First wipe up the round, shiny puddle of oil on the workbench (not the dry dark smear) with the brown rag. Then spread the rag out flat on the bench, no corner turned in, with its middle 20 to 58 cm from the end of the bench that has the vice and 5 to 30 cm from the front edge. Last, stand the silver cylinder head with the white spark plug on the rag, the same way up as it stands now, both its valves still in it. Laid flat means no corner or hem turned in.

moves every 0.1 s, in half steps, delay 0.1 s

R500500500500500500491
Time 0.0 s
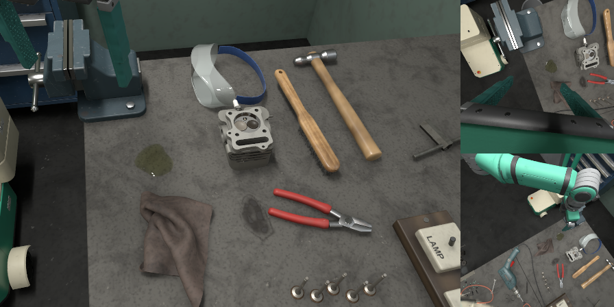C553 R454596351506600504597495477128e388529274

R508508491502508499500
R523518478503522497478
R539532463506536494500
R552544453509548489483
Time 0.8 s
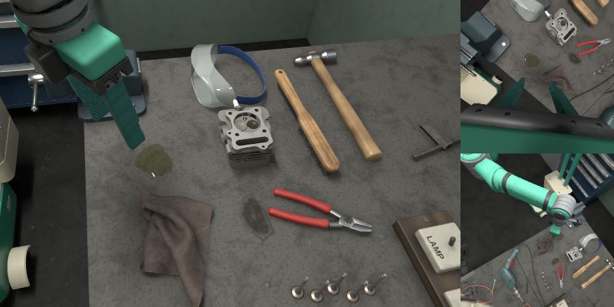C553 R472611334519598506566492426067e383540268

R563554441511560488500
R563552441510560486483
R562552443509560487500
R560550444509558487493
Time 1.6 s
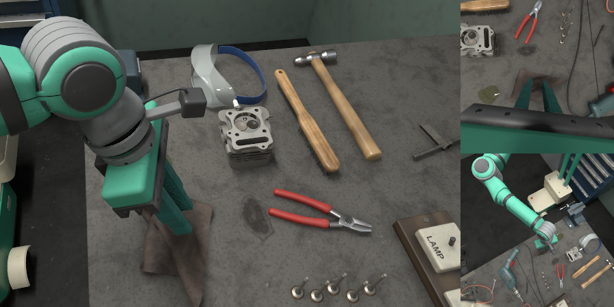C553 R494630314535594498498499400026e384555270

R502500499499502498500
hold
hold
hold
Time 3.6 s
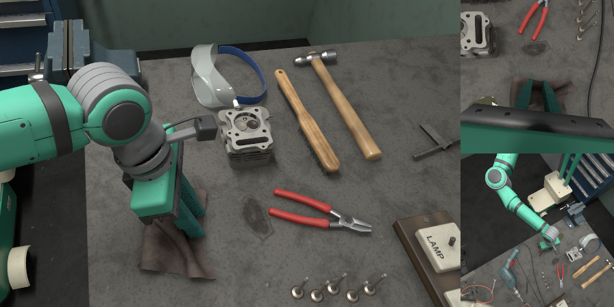C553 R496647326535594500503498400026e389564278

R472510592501486502500
R471510590501486504500
R471510590501486504500
R475510583501490502500
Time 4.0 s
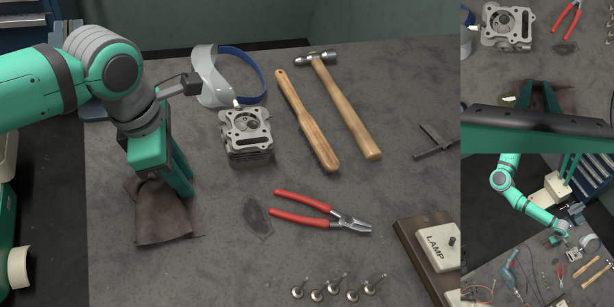C553 R490648347534594504514498401026e392566283

R478510572501494502500
R469510562
R458510546501498504500
R448510522
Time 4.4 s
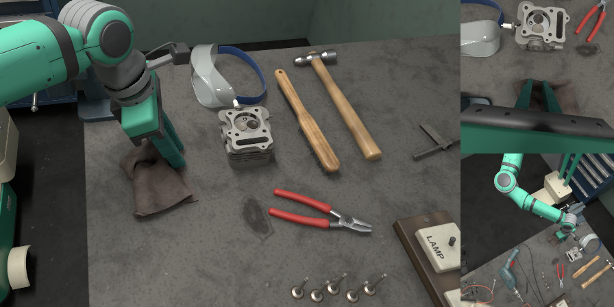C553 R485648358534594504516499401026e394566286

R444510496499500504500
R455510468
R474510449
R504510444
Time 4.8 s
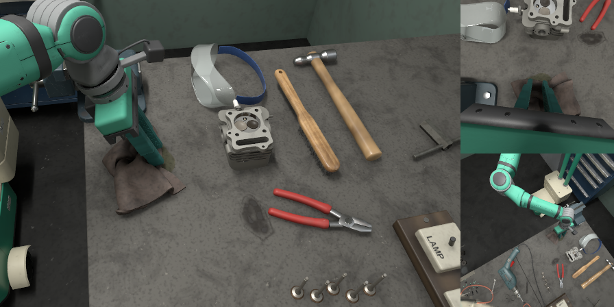C553 R477648352533594505516499401026e389567279

R530508453
R549508475498500501500
R554510500499500498500
R542508529
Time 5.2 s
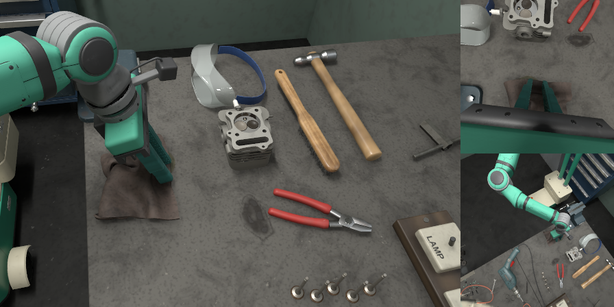C553 R485648348532595505517499401026e390566281

R523508547
R496510554
R470510547
R449510526
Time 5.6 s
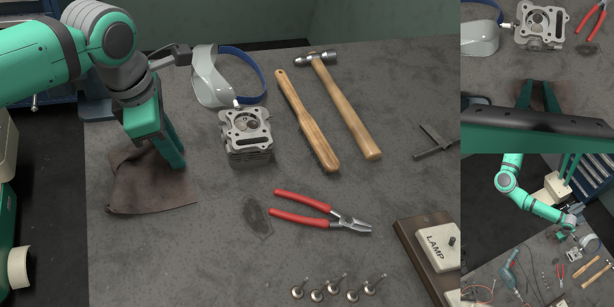C553 R485648357533594504516499401026e394566287

R444510501499500502500
R454510472499500504500
R471510452
R498510444
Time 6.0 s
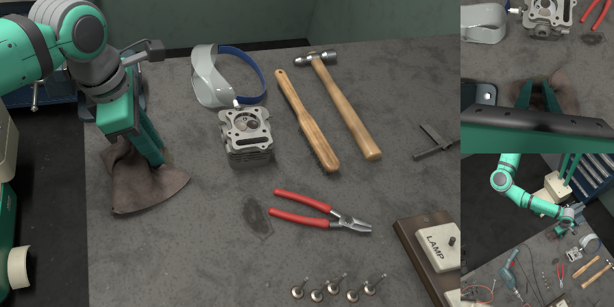C553 R477648354533594505516499401026e389567279

R524508449
R545508469498500501500
R555510496499500498500
R546508526
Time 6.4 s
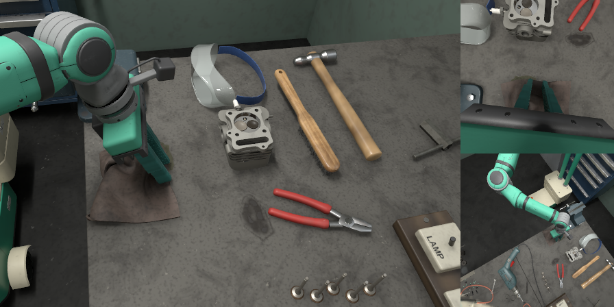C553 R484648348532594505517500401026e390566281

R528508544
R496510547
R466510538
R441510520501502502500
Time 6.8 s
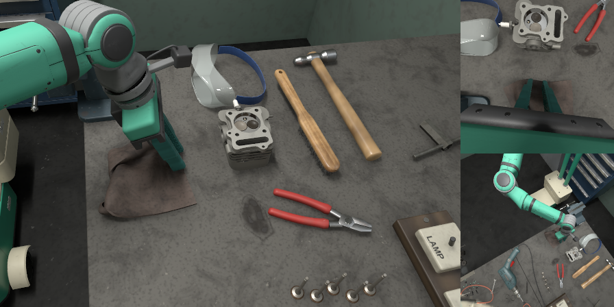C553 R485648356533594504517499401026e393566285

R430510503
R425510487499502504500
R423510480500502506500
R421510476500504506500
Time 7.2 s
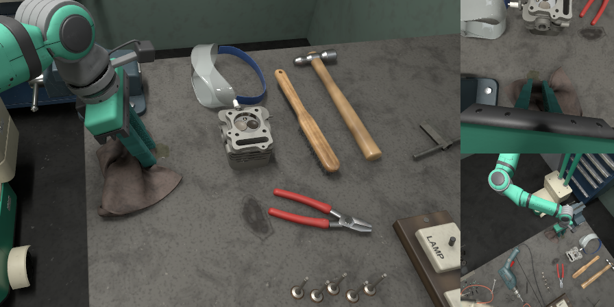C553 R470648355532594504515499401026e387567277

R419510475500504506500
R421508474500504506500
R429508472500502508500
R458508459498498507500
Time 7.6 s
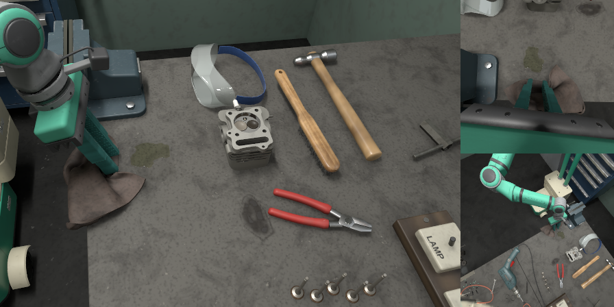C553 R455648349530595504512500401026e378568268

R494508447497494503500
R529508451498494501500
R553508463498496501500
R567508488498498499500
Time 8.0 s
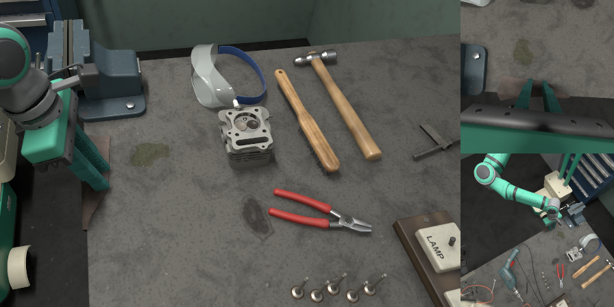C553 R459648341529596505516500401026e375566265

R575508506499500496500
R578508516
R579508518499500496500
R577508518500500494500
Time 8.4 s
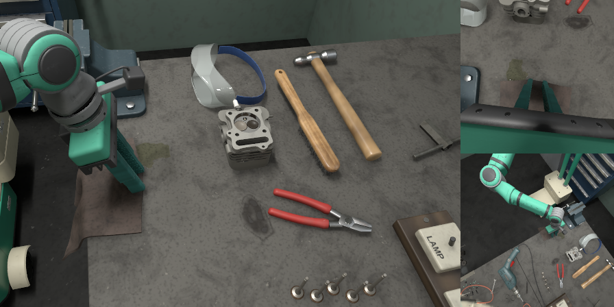C553 R475648343530595504517499401026e384566274

R577508518
R572508524
R561508534501500496500
R529508546
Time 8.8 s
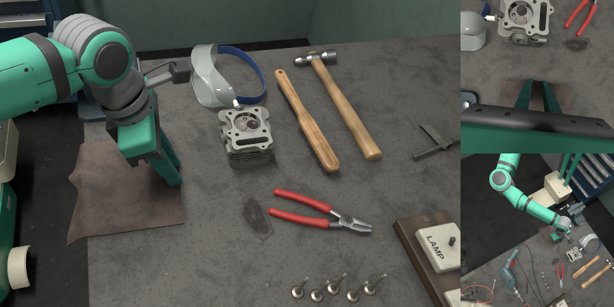C553 R490648349532595505517499401026e393566284

R494508550499500496500
R459508536499500498500
R435510512501500502500
R422510492499500504500
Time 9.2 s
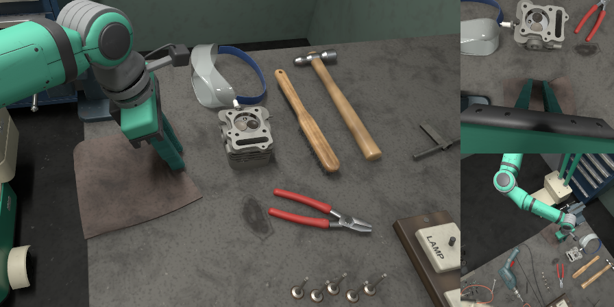C553 R483648355533594504517499401026e392566283

R420508485499500504500
R419508483500500506500e466498456
R421508480
R419508481500504506500
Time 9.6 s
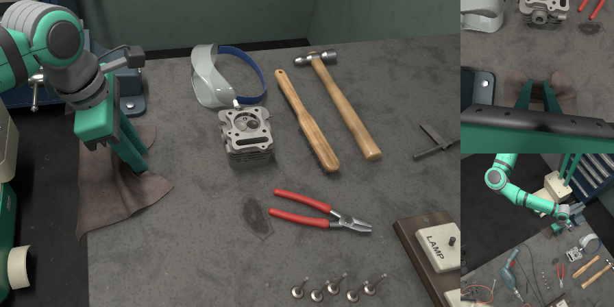C553 R465648351532595504516499401026e384566274

R419508483502506508500
R429508486502506508500
R444508488502506506500
R465508494
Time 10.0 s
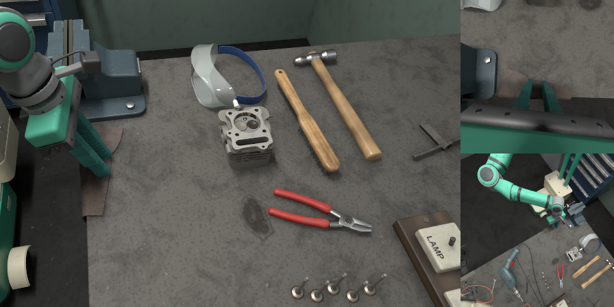C553 R453648349530595505512501401026e377568267

R484508496
hold
hold
hold
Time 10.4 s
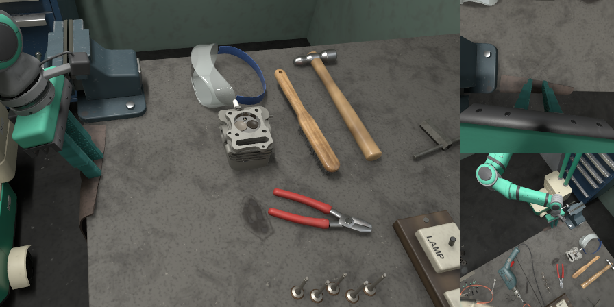C553 R452648348529595505512501401026e376568266

hold
hold
hold
hold
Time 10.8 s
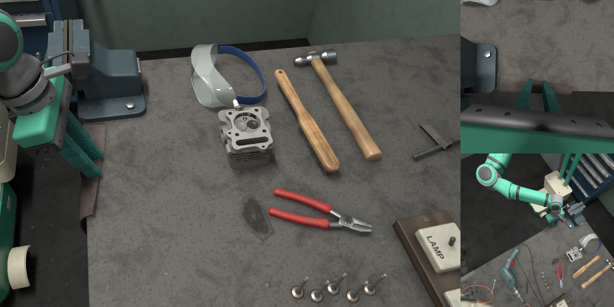C553 R452648348529596505512501401026e376568266

R507508489499498502534
R518508482499496502540
R529508479500494500535
R535508479499494498500
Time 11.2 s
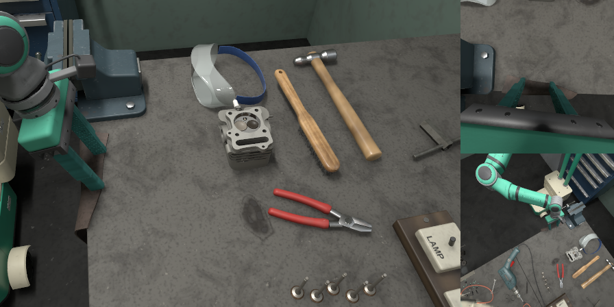C553 R455648346529596505515501401078e376567266

R552508478499490498500
R569508479501488498500
R580508480501488496500
R582508481501490496500
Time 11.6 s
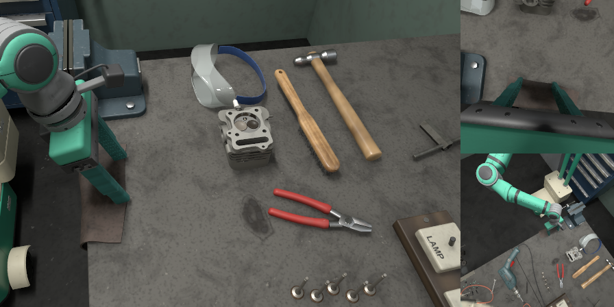C553 R468648342529595507522500402079e380565269

R585508482501492496500
R585508482501496496500
R585510484501498496500
R585510484500498494500
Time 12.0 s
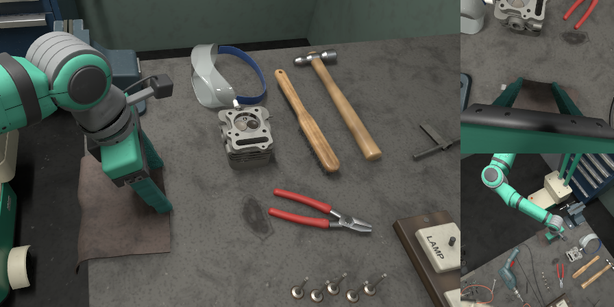C553 R486648338531595508526500403079e387564276

R583510485
R579510484501500496500
R567510488503500495500
R550510491501500496500
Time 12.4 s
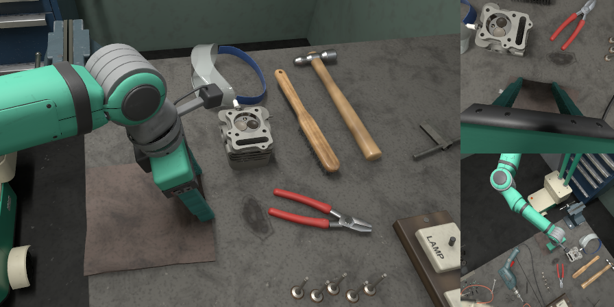C553 R502648336533594510527501404078e394564285

R527510494
R512510498
R504510499
hold
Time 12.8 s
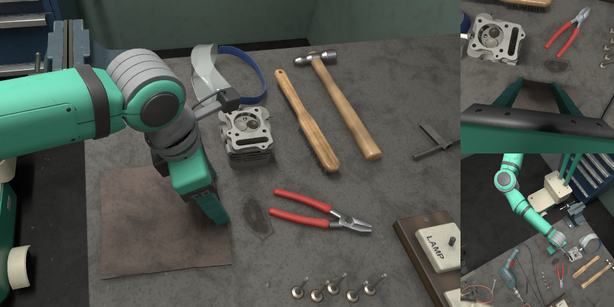C553 R505648335534594509527500404079e395564287

R502506499
R502488499
R501464502499500498522
R500440513
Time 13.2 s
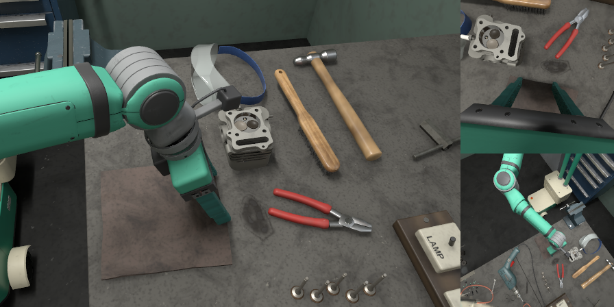C553 R505644335534594509527500404099e395562286

R499428525502500499528
R498424549
R498428568500502500500
R496444583500504500500
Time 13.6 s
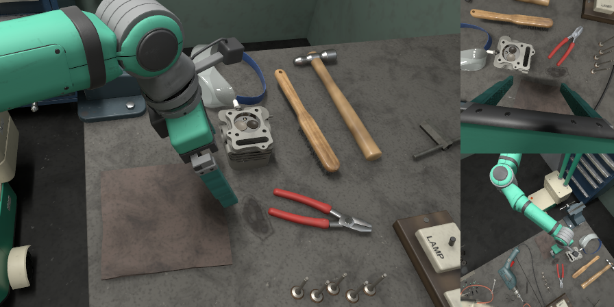C553 R505627347535593509525500403127e398554288

R497462585500504500500
R499478571499504498500
R501484550499504498500
R499492525
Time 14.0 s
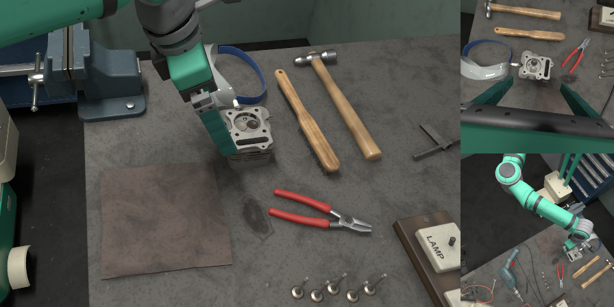C553 R505622360536593508523500403127e402550295

hold
hold
hold
R507520502
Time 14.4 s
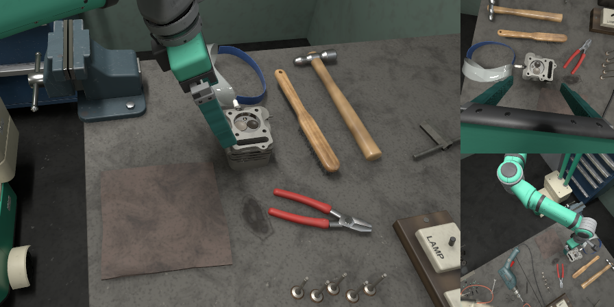C553 R504622361536593508522500403127e403550296

R514540504
R519552507
R521554506500498500500
R518552505
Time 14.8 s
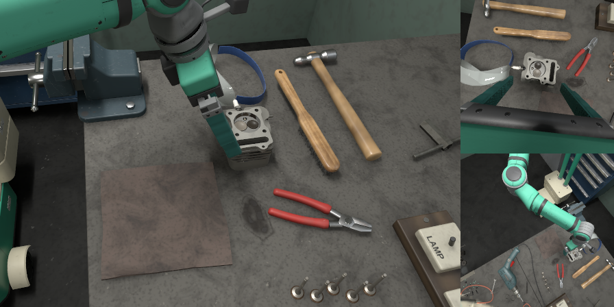C553 R509634363535593508523500403127e404555301

R518544505
R516538504
R512536505
R513532502
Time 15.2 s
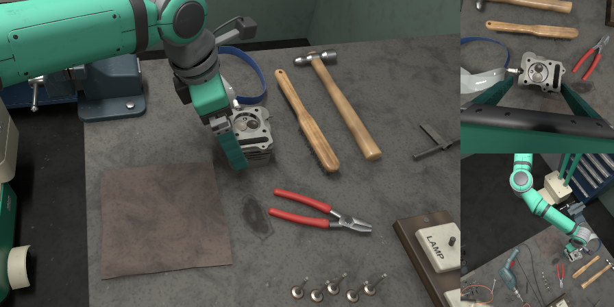C553 R512642363535593509523500403127e406560306

R511528503
R505516503
R502504499
hold
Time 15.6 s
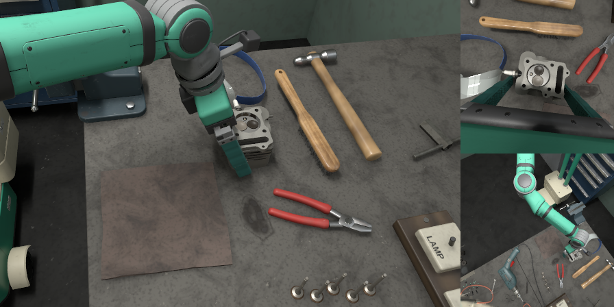C553 R513645364535593508523500403127e406562309

R499500498500500500460
R500500500500500500460
R500500500500500500460
R499498502500500500460
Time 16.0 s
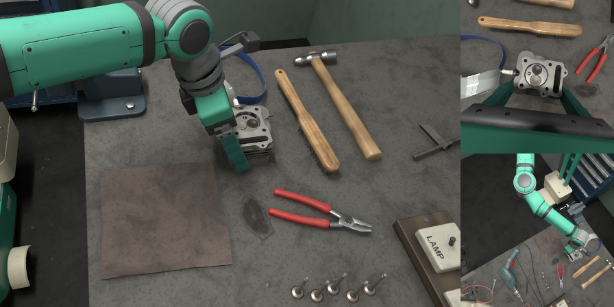C553 R513646363535593508523500403102e406562308

R499496502500500500490
R501486502500500500490
R501472502500498500490
R502462499
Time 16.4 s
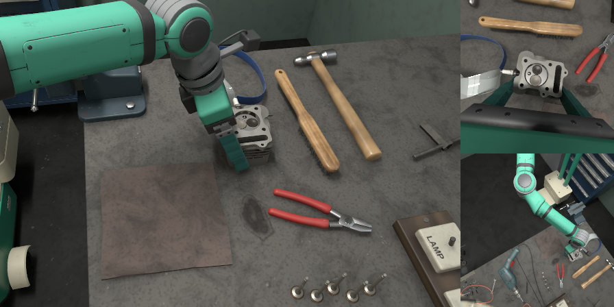C553 R513643364535593508524500403101e406561309

R501464498501500498500
R499472498
hold
hold
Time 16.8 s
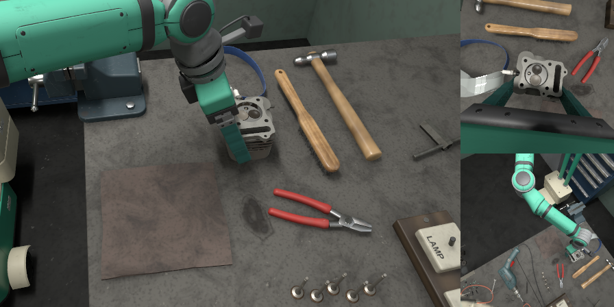C553 R513639363535593508524500403102e406559307

hold
R485494486
R469494468501500498500
R454494447
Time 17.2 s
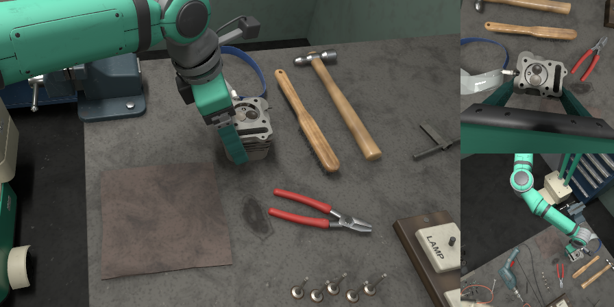C553 R509639359536593508524500403102e404559302

R444496440
R438496433
R436494434
R438496433
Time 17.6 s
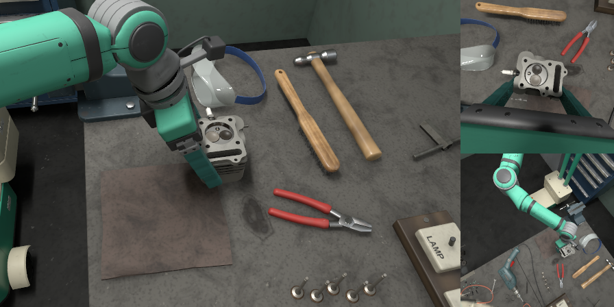C553 R497639347536593509524500403102e394559284

R438496433
R438496433
R438496435
R444498442
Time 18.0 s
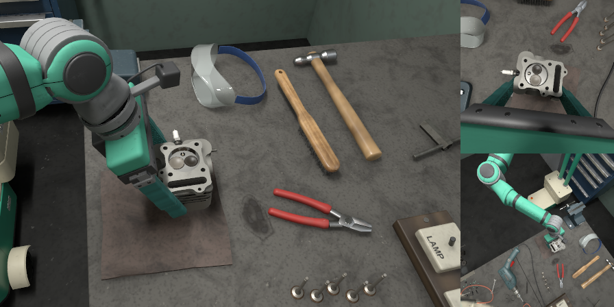C553 R484639332536593509524500403102e381559269

R454498451
R472506469
R487514485
R495518497
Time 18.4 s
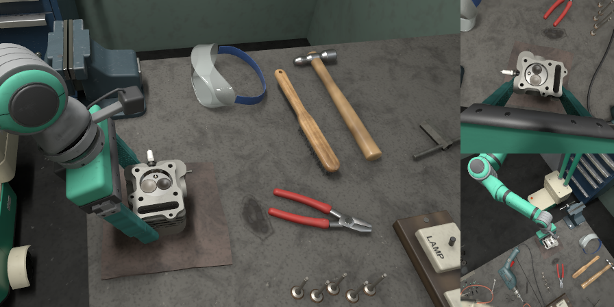C553 R477642325535593509524500403102e374560262

R498516499
R500508500
hold
hold
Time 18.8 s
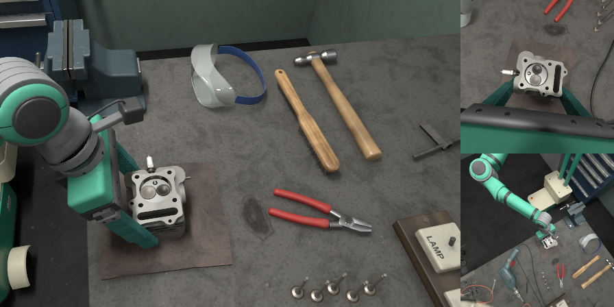C553 R477644325536593509524500403102e374562263

R498502501500500500526
hold
hold
hold
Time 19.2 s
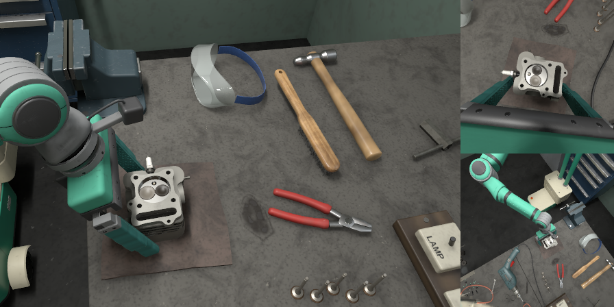C553 R477644325536593509524500403128e374562263

R499498498
R493480498
R484462496
R479448494
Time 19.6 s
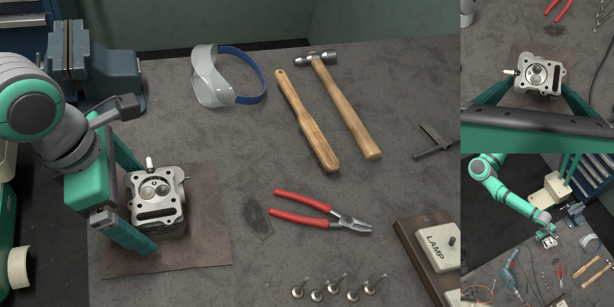C553 R474639325536593509524500403128e373560261

R477440494
R477436494
R477434494
R477428494
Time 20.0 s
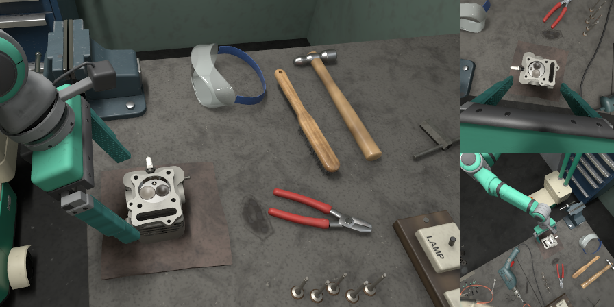C553 R470627323536593509524500403128e369552257

R477422492
R479434494
R487454498
R493476498
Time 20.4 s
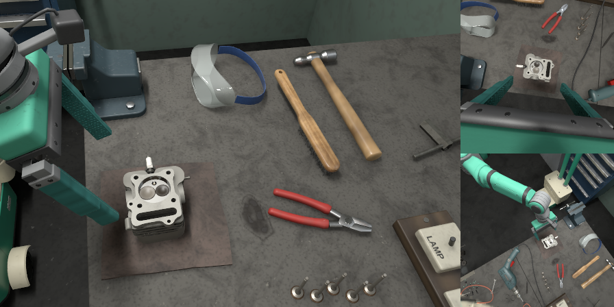C553 R466613322536593509524500403128e366544254

hold
hold
hold
hold
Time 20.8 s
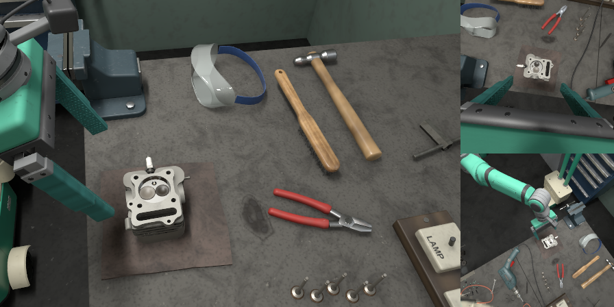C553 R466612322536593509524500403128e366543254

hold
hold
hold
hold
